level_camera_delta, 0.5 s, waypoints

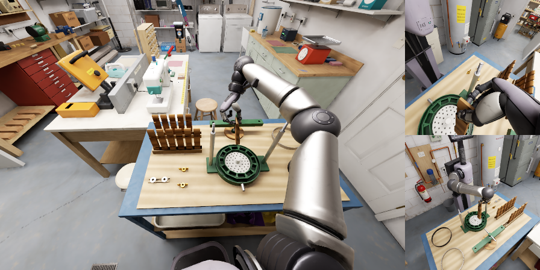R 123 365 398, 39 83 -41, -92 34 -18, 6, tips 13 18 106, 17 37 97, 4 37 96, -8 34 55. Base. Head -16 47. Camera 1500, 0 73 68, 100 0 0

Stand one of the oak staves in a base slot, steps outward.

R525517492502430505494t500511497i500499500m501497497r500500500
